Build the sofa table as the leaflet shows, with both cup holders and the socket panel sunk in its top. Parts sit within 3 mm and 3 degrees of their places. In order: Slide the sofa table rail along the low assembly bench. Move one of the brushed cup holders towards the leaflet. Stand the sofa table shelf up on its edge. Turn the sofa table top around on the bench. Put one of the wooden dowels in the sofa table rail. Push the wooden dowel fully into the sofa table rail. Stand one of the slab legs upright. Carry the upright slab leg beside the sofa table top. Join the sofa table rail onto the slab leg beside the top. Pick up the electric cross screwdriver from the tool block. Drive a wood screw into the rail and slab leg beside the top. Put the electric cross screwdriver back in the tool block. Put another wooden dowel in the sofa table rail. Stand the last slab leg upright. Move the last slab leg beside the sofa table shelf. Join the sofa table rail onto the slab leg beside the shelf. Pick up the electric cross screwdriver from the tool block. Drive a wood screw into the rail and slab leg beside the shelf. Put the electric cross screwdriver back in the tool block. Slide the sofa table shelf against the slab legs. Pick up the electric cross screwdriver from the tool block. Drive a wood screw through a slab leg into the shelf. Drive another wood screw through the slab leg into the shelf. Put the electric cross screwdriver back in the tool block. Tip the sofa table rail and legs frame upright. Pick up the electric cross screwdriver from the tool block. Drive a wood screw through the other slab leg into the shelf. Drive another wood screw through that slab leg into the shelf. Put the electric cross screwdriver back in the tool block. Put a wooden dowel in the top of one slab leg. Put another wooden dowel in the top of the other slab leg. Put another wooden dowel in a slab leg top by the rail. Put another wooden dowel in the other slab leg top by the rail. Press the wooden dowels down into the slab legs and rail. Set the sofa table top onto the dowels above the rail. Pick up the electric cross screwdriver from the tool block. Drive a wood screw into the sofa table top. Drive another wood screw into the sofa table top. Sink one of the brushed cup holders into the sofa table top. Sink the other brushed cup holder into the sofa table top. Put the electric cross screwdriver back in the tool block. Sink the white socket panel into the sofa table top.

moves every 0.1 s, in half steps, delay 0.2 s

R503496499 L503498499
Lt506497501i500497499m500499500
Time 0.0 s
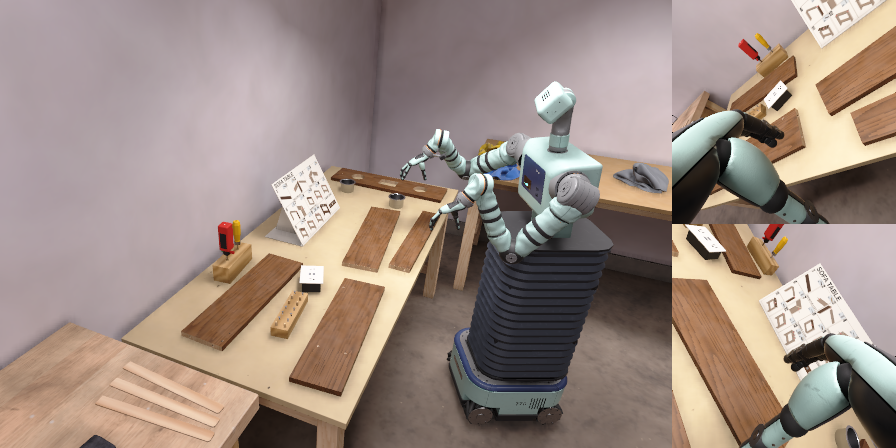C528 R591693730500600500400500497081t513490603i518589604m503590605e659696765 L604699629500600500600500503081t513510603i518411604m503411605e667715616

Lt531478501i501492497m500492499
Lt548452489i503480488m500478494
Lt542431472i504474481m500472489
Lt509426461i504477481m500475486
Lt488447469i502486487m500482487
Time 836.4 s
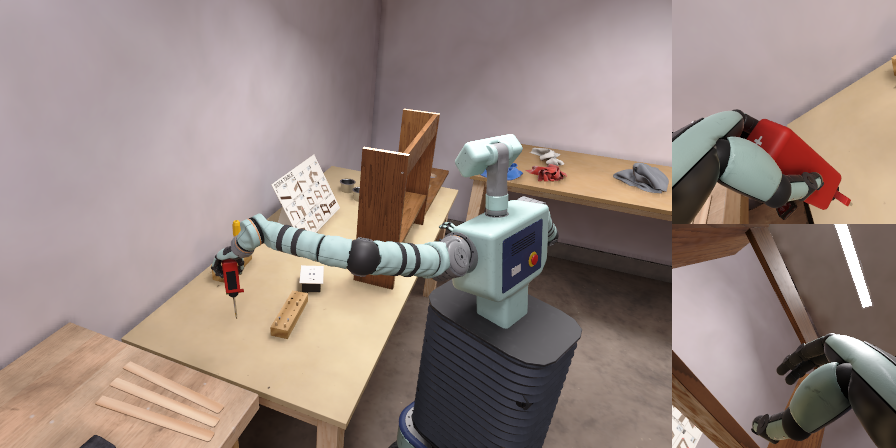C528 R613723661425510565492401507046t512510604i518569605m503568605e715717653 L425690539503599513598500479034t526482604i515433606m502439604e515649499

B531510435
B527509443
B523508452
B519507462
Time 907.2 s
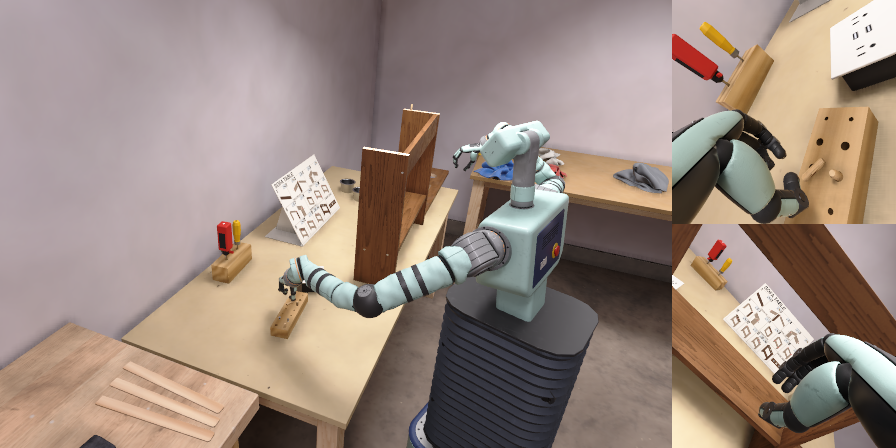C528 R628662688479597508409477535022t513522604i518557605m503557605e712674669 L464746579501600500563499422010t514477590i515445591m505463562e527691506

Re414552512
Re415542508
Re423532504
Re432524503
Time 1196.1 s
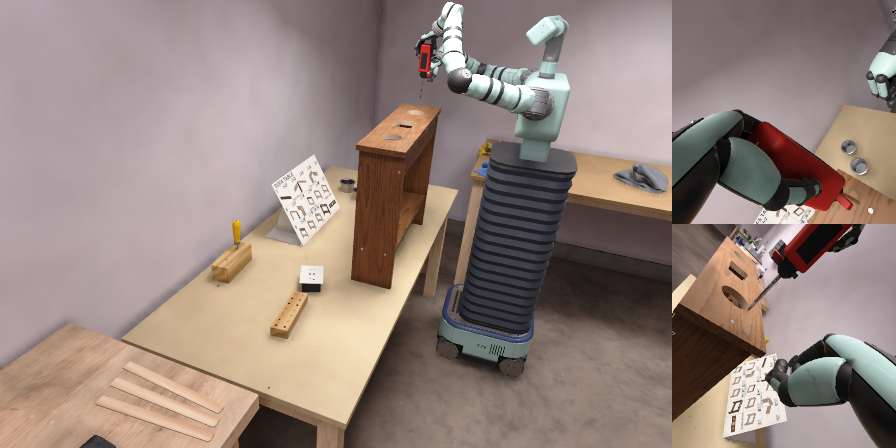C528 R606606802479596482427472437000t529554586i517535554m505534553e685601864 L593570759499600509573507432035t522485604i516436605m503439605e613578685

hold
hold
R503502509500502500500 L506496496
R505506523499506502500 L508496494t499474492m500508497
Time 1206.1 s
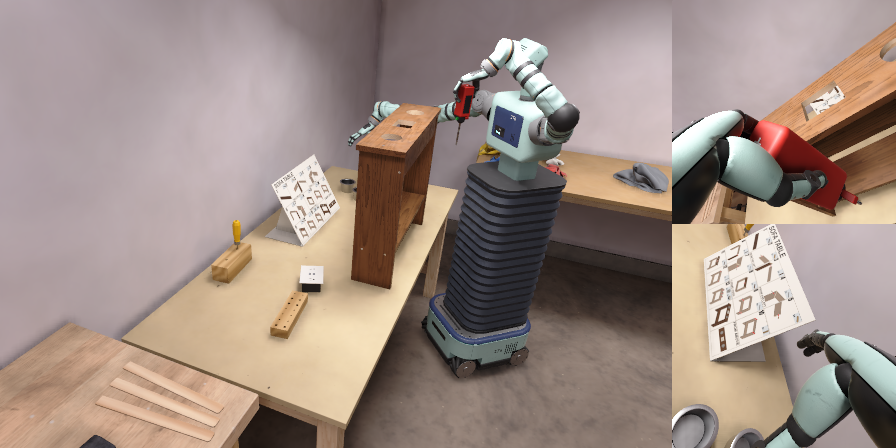C528 R540690818500600500405500467081t513469589i518610590m504610591e631653846 L614593668494600506599507491032t530484604i515437605m503442604e680590615

R503532499e496532505 L503532499e496532499
R503534499e496534505 L503532499e497534497
R504536501e497536503 L503534499e497536497
R504534501e497534503 L503532499e497534497
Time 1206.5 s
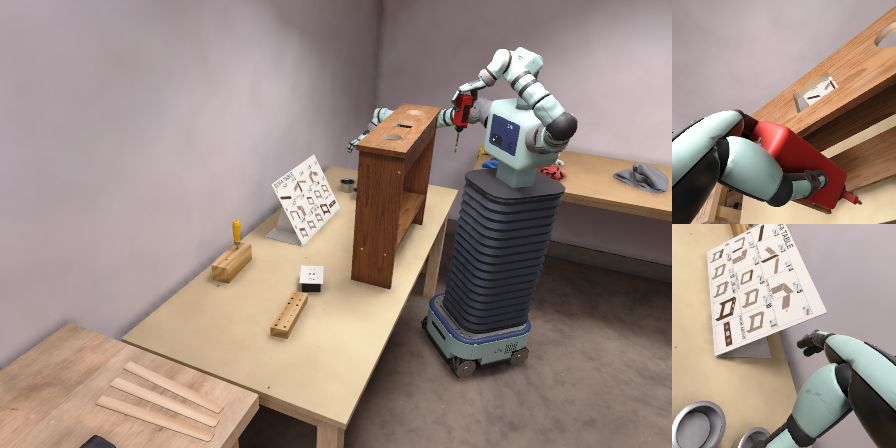C528 R539698818500600500405500467081t513469589i518610590m504610591e631661848 L614601668495600506599506491032t530484604i515437605m503442604e680597615

R503532499e495532503 L504532499e497534497
R503532499e494532504 L504532499e497534497
R503536499501500498500e494532504 L503534499e495536496
R503536499e494532504 L503534499e495538496
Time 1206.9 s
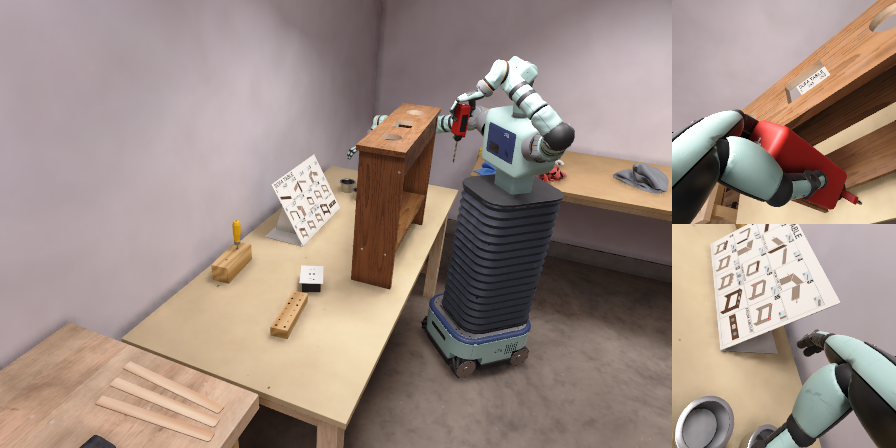C528 R539707818500600500405500467081t513469589i518610590m504610591e631668849 L614610668494600506599506491032t530484604i515437605m503442604e680605614

R502534501500500500500e496532507 L503534499e495538496
R502538501e498536508 L504538499e493540496
R502540501e496536505 L504538499e493542496
R503534499e496532507 L504534501e490538497
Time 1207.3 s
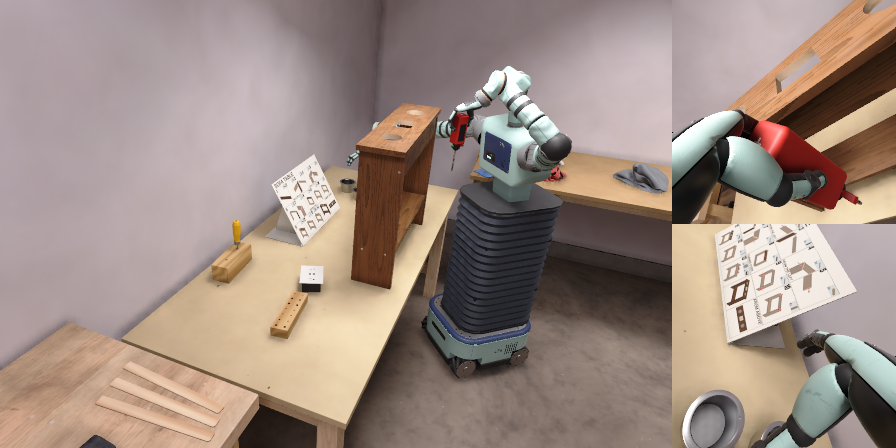C528 R540716818501600500405501467081t513469589i518610590m504610591e630675851 L613619667494600506599506492032t530484604i515437605m503442604e679613613

R504534499e496530507 L504534501e490540497
R504538501e496530507 L504536499e493542496
R503538499e496530507 L504536499e493542496
R503532499e495526509 L504532499e490540497
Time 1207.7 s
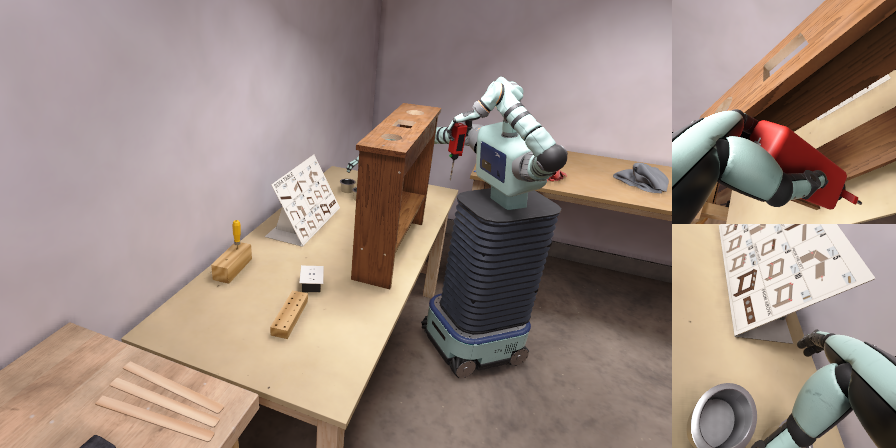C528 R540725818501600500405501467081t513469589i518610590m504610591e629682853 L614628668494600506599506492032t530484604i515437605m503442604e678623612

R502522501e495518509 L504524499e488538498
R502514501499500502500e496510507 L506514500e492526499
R504506499e499500504 L508504501e499514497
R506498500e498496499 L508498501499500502500
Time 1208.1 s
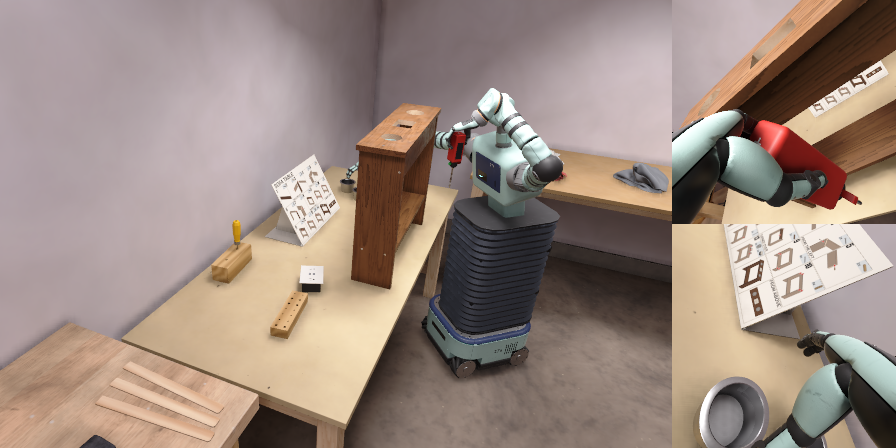C528 R539732818501600500405501468081t513469589i518610590m504610591e629687855 L614635668494600506599506492032t530484604i515437605m503442604e676631611

Re497500497
hold
hold
hold
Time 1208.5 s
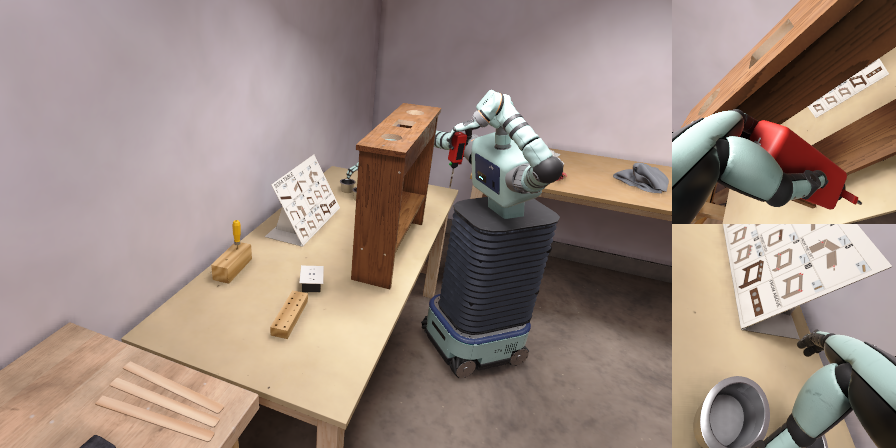C528 R540732818500600500405500468081t513469589i518610590m504610591e629686856 L615635668493600506599507491032t530484604i515437605m503442604e676632611

R503506499t500503503i500496503m500496503
R504514499t500504504i500495504m500495504 L504496499
R506526502t500504504m500495504
R505538504t500503503i500497503m500495504
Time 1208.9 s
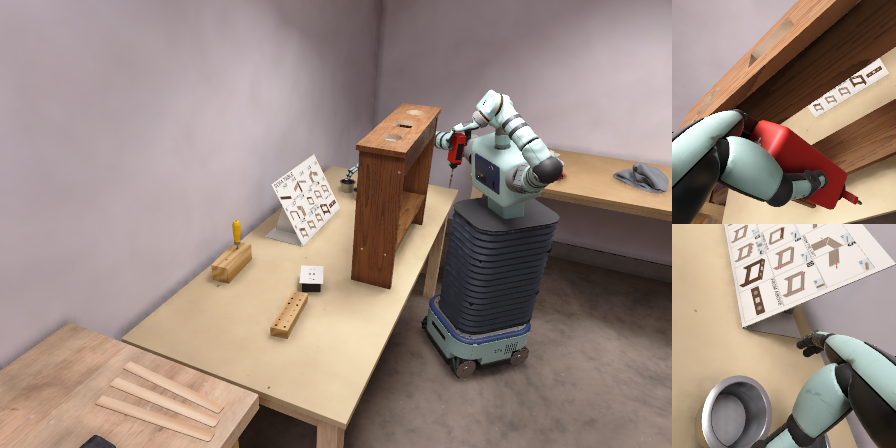C528 R540734818500600500405500468081t513470591i518608591m504608593e629687856 L614635668494600506599507491032t530484604i515437605m503442604e676632611

R506544502i500497503m500496503
R504542501t500502501i500496503
R504540501t500503501
R504536501t500502500i500498501m500499500
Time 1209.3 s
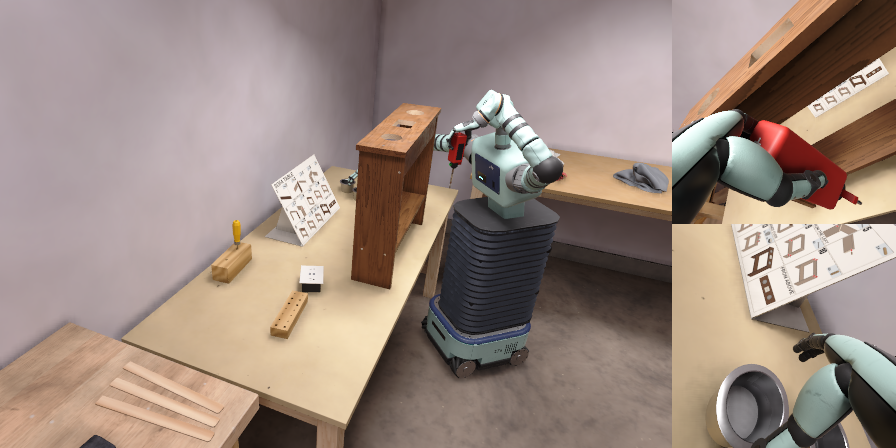C528 R540743818500600500405500468081t513474595i518603595m504603597e630692855 L615635668494600506599507491032t530484604i515437605m503442604e676632611

R503530499t500510506i500492504m500495502
R503524499t500502502i500501500m500501500
R503516499t500507503i500494502m500497501
R502510501t500495496i500503498m500502499
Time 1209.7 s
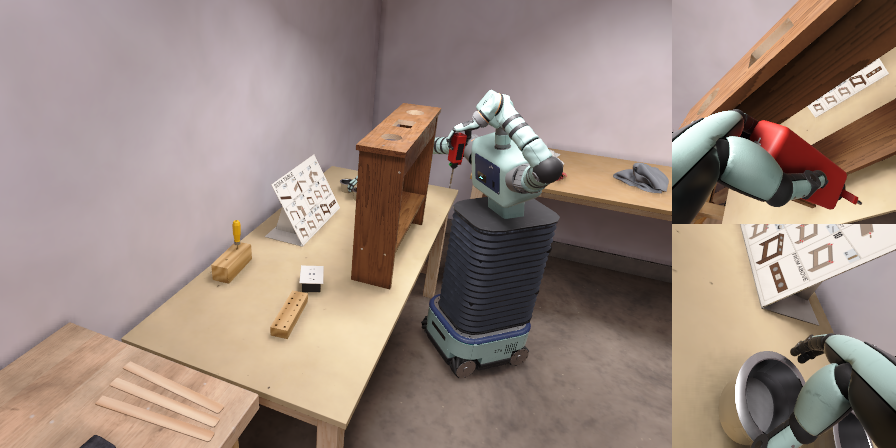C528 R540751818500600500405500467081t513480598i518598598m504600598e630697853 L615635668494600506599507491032t530484604i515437605m503442604e676632611

R502504501t500496498m500501500
hold
hold
Ri500501500
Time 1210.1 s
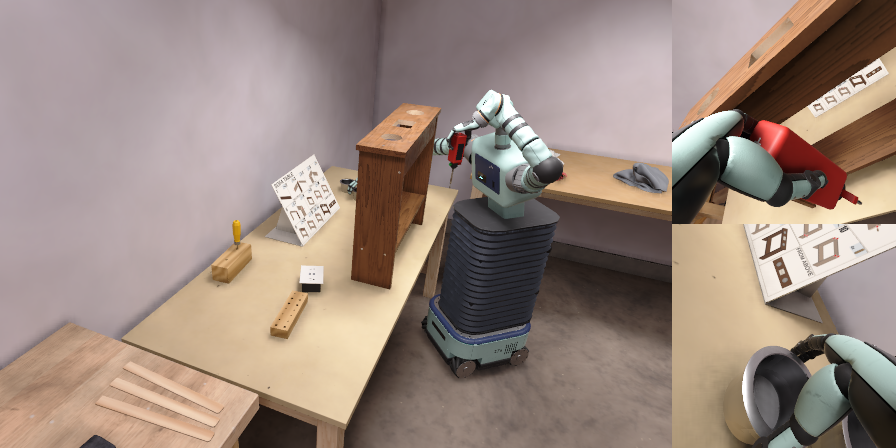C528 R540753818500600500405500468081t513478597i518600597m504601598e630699853 L615635668494600506599507491032t530484604i515437605m503442604e676632611

hold
R504494499
R506494500
hold
hold
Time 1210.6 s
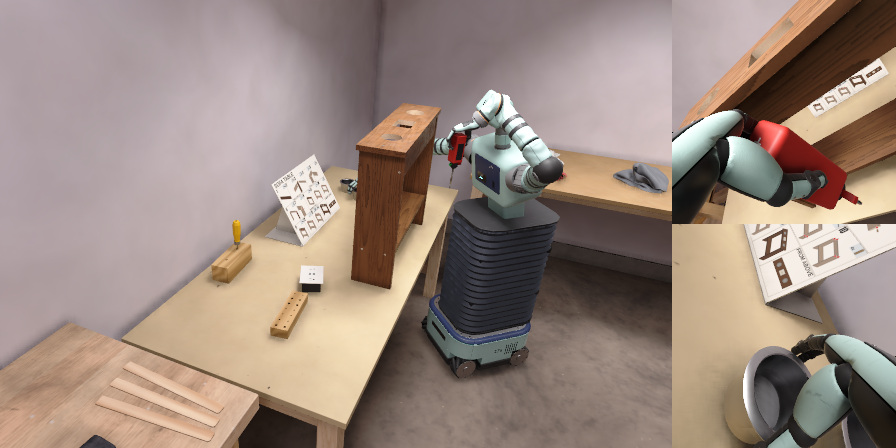C528 R541753818500600500405500468081t513477597i518601597m504601598e630699853 L615635668494600506599507491032t530484604i515437605m503442604e676632611

hold
Rt500505502i500495503m500495503
Rt500506503
Ri500495503m500495503
Ri500496503m500495503
Rm500496503
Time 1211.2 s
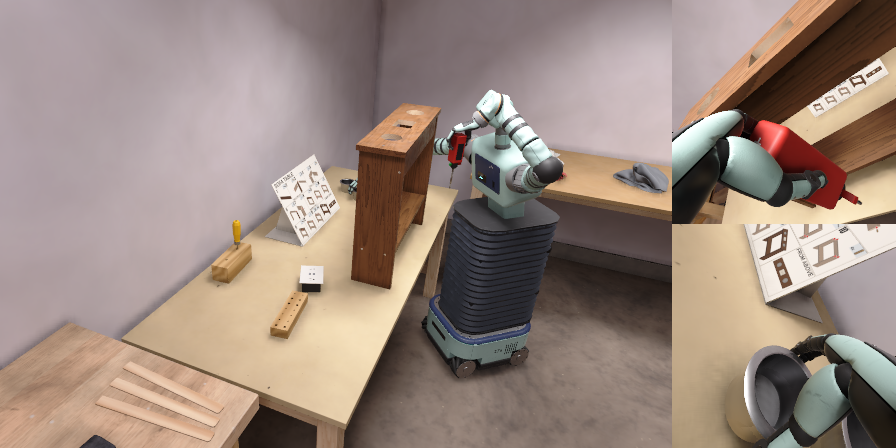C528 R541753818500600500405500468081t513481598i518598599m504598600e631698853 L615635668494600506599507491032t530484604i515437605m503442604e676632611

Rt500501501i500495503m500496503
Rt500502501i500494503m500495502
Rt500503502i500498501m500494502
Rt500503502m500494501
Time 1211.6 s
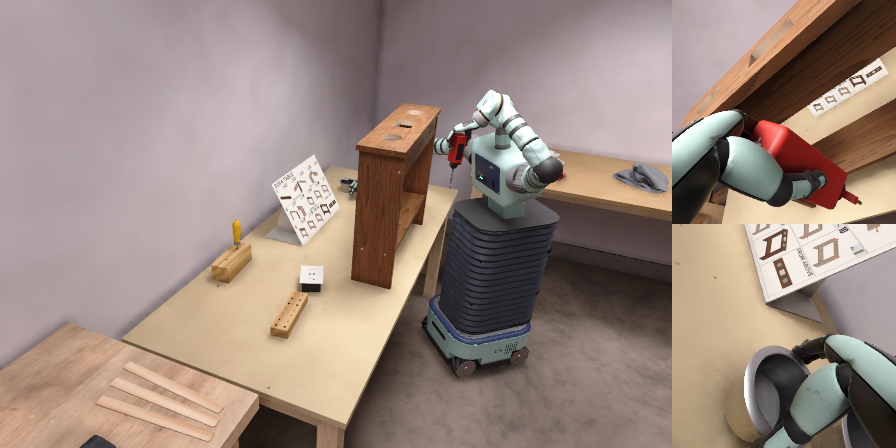C528 R541753818500600500405500468081t513484600i518594602m504593604e631698853 L615635668494600506599507491032t530484604i515437605m503442604e676632611

Rt500499500m500495500
Rm500496500
Rm500495500
Rm500495500
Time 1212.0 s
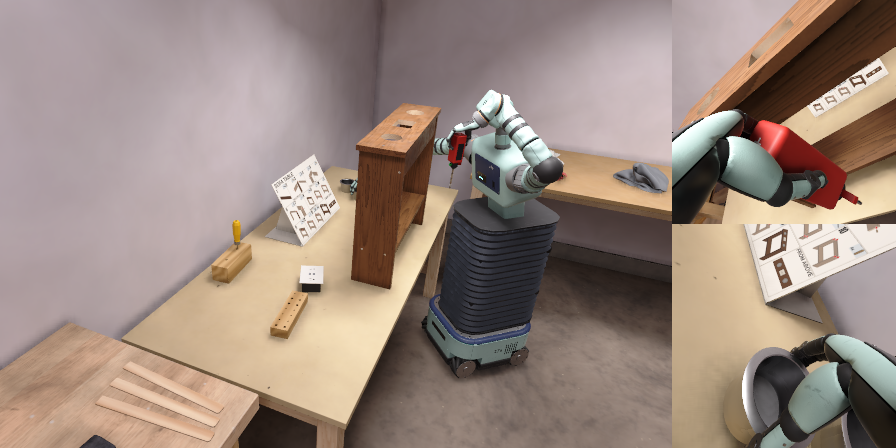C528 R541753818500600500405500468081t513484601i518592603m504585605e631698853 L615635668494600506599507491032t530484604i515437605m503442604e676632611

Rm500495500
Rm500495500
Rm500495500
Rm500499500
Rt500511504i500495502m500499500
Rt500518505i500490503m500496500
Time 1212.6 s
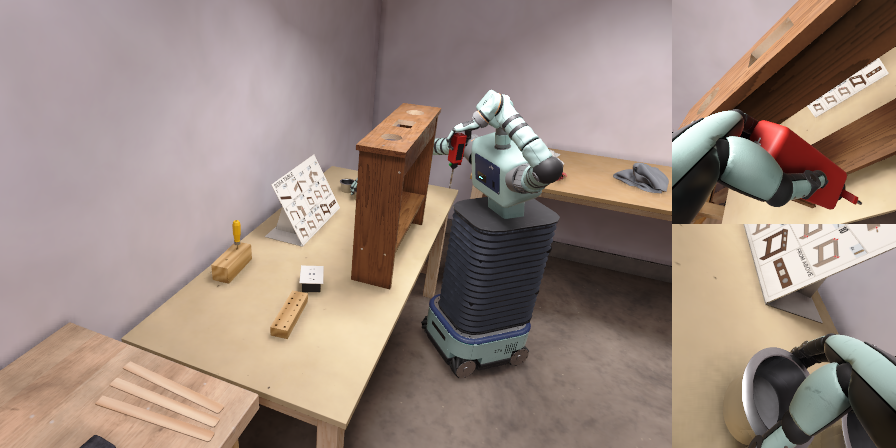C528 R541753818500600500405500468081t513483600i518592603m504578605e631698853 L615636668494600506599507491032t530484604i515437605m503442604e676632611

Rt500523505i500487504m500493500
hold
Rt501518503i499488503m500491499
Rt501516503i499486503
hold
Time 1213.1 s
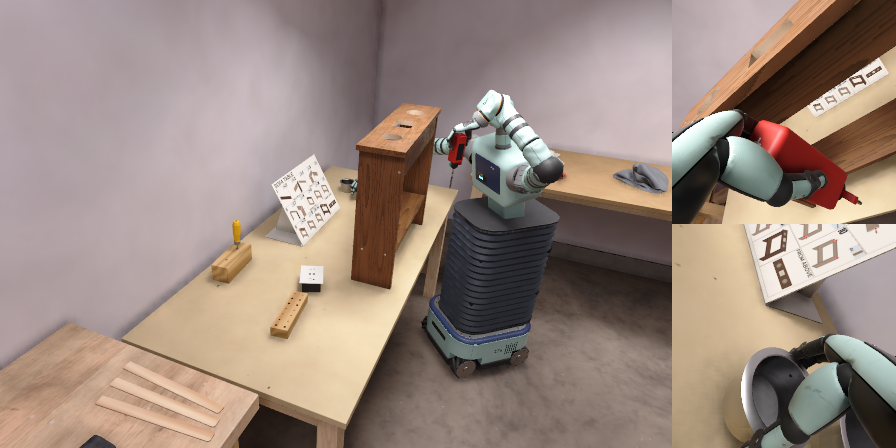C528 R541752818500600500405500467081t512490603i518591603m504579606e630698853 L615635668494600506599507491032t530484604i515437605m503442604e676632611

hold
R502492501
R502482501
R503462499
R503442499
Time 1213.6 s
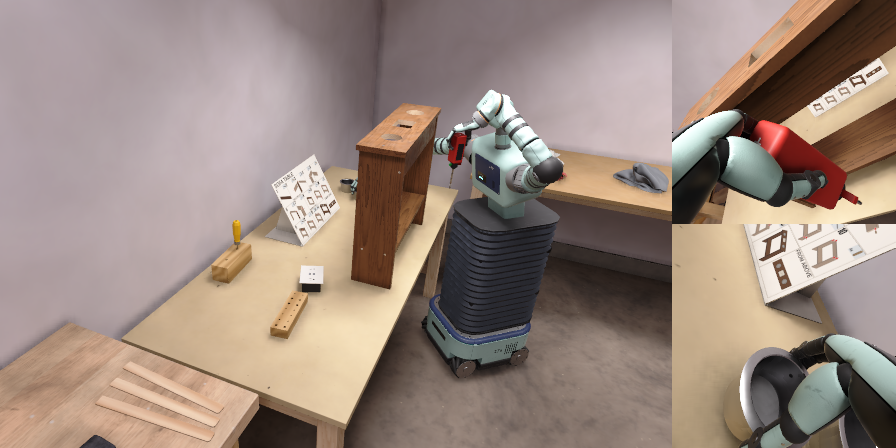C528 R541751818501600500405500467081t513490603i518588604m503579605e630698853 L614636668494600506599507491032t530484604i515437605m503442604e676633611

R503424499
R503412499
R503406499
R503410499e492456504
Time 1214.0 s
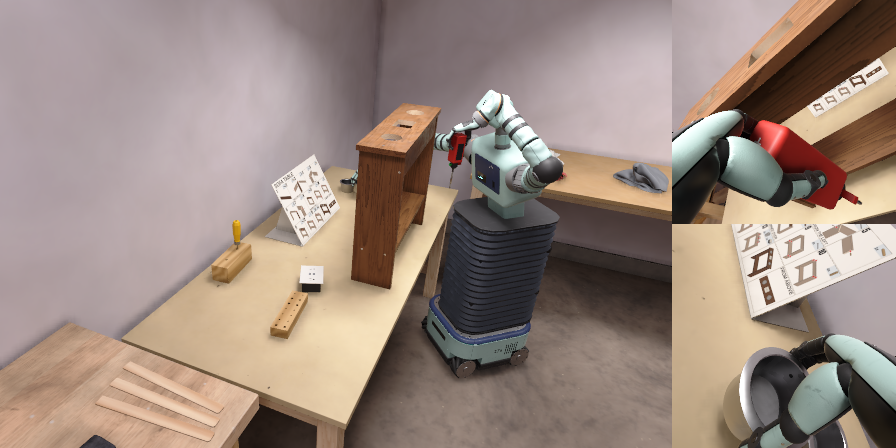C528 R541738818500600500405500468081t514490603i518588604m503579605e630690855 L615635668494600506599507491032t530484604i515437605m503442604e676632611

R504432501e497466503
R504454501e497474501
R502474501t499515503i499489503e496490499
hold
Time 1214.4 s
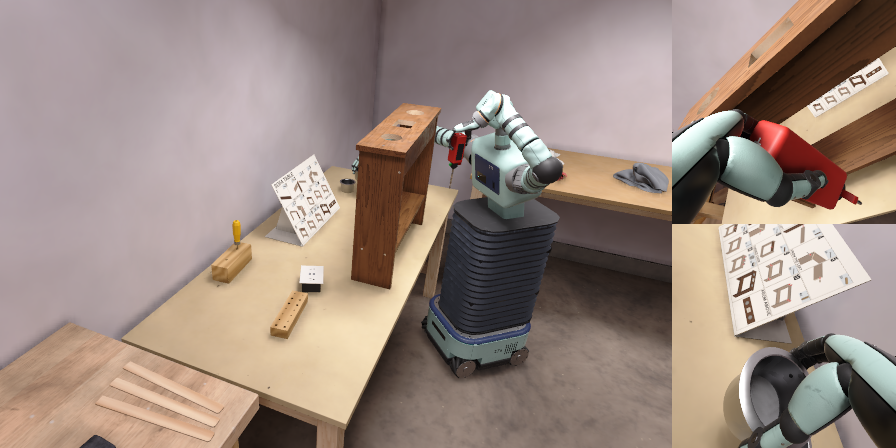C528 R541723818500600500405500468081t514490603i518588604m503578605e630679857 L615636668494600506599507491032t530484604i515437605m503442604e676633611

hold
R503496499
hold
R504490499 L504490499
R504480499e498480499 L506480500e506484502
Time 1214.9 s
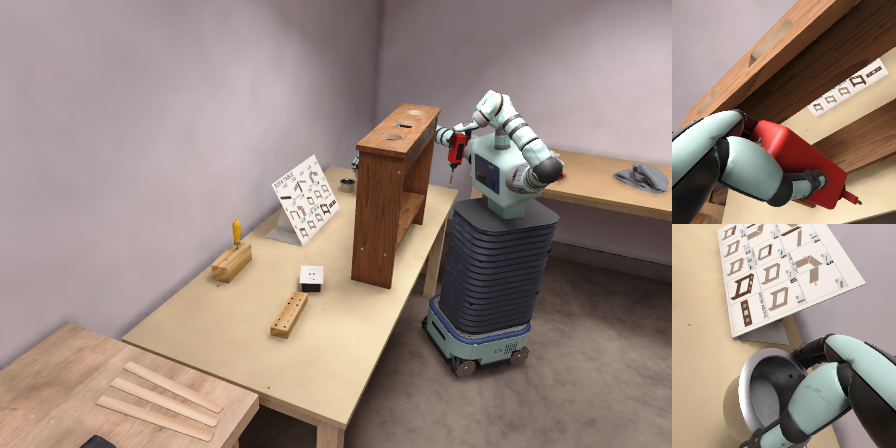C528 R541720818500600500405500468081t513489603i518588604m503578605e630678857 L614636668494600506599507491032t530484604i515437605m503442604e676633611

R504470501501500503500e501468498 L508470501e511470504
R506462502e501468498 L508462501499500502500e513462504
R506456500t498516503i499490503m501492500e499468496 L506456500e509460505
R504450499e497462495 L504450499e508456507
